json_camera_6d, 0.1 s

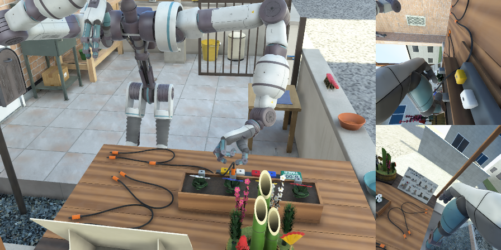R -305 -274 1215, 1 87 49, -19 49 -85, 119, tips 21 -14 152, 30 130 154, 6 130 155. L 168 152 1345, -11 89 -44, 98 17 9, 18, tips 24 -31 133, 26 -85 135, 9 -54 93. Camera 926, -2 -87 -50
{"right": {"position": [-0.305, -0.274, 1.215], "rotation": [0.982, 0.082, -0.170, -0.188, 0.485, -0.854], "gripper": 0.119, "thumb": [0.021, -0.014, 0.152], "index": [0.030, 0.130, 0.154], "middle": [0.006, 0.130, 0.155]}, "left": {"position": [0.168, 0.152, 1.345], "rotation": [-0.157, 0.417, 0.895, 0.981, 0.168, 0.094], "gripper": 0.018, "thumb": [0.024, -0.031, 0.133], "index": [0.026, -0.085, 0.135], "middle": [0.009, -0.054, 0.093]}}

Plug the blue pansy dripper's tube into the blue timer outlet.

{"right": {"position": [-0.304, -0.274, 1.216], "rotation": [0.982, 0.082, -0.169, -0.188, 0.484, -0.854], "gripper": 0.119, "thumb": [0.021, -0.014, 0.152], "index": [0.030, 0.130, 0.154], "middle": [0.006, 0.130, 0.155]}, "left": {"position": [0.152, 0.141, 1.373], "rotation": [-0.268, 0.225, 0.937, 0.960, 0.146, 0.240], "gripper": 0.018, "thumb": [0.024, -0.031, 0.133], "index": [0.026, -0.085, 0.135], "middle": [0.009, -0.054, 0.092]}}
